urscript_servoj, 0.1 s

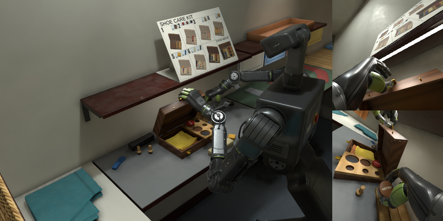R joints 50 66 -58 97 107 -42 -37, 507 -251 86, 12 26 -96, 62 73 28, 43, tips 15 16 124, 24 74 125, 6 73 125, -10 43 56, -22 42 51. L joints 24 4 -51 111 -66 -50 76, 526 -45 250, 94 -22 -28, -31 -12 -94, 14, tips 15 -31 125, 21 -60 125, 4 -60 125, -12 -60 121, -28 -62 109. Torso joints 392. Base. Camera -245 1056 913, 56 -68 -48, -79 -60 -6
servoj([0.8769, 1.1471, -1.0088, 1.6916, 1.8654, -0.7260, -0.6502]) # right
rq_move(142) # right
set_thumb([0.015, 0.016, 0.124]) # right
set_index([0.024, 0.074, 0.125]) # right
set_middle([0.006, 0.073, 0.125]) # right
set_ring([-0.010, 0.043, 0.056]) # right
set_little([-0.022, 0.042, 0.051]) # right
servoj([0.4163, 0.0650, -0.8823, 1.9403, -1.1601, -0.8646, 1.3290]) # left
rq_move(219) # left
set_thumb([0.015, -0.031, 0.125]) # left
set_index([0.021, -0.060, 0.125]) # left
set_middle([0.004, -0.060, 0.125]) # left
set_ring([-0.012, -0.060, 0.121]) # left
set_little([-0.028, -0.062, 0.109]) # left
set_torso([0.392])
set_base([0.000, 0.000, 0.0000])

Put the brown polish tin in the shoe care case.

servoj([0.8767, 1.1484, -1.0086, 1.6931, 1.8657, -0.7255, -0.6500]) # right
rq_move(181) # right
set_thumb([0.017, 0.037, 0.120]) # right
set_index([0.023, 0.064, 0.123]) # right
set_middle([0.006, 0.062, 0.121]) # right
set_ring([-0.011, 0.044, 0.055]) # right
servoj([0.4448, 0.0572, -0.8769, 1.9107, -1.1448, -0.8612, 1.3340]) # left
rq_move(227) # left
set_thumb([0.015, -0.034, 0.124]) # left
set_index([0.021, -0.059, 0.126]) # left
set_middle([0.004, -0.060, 0.126]) # left
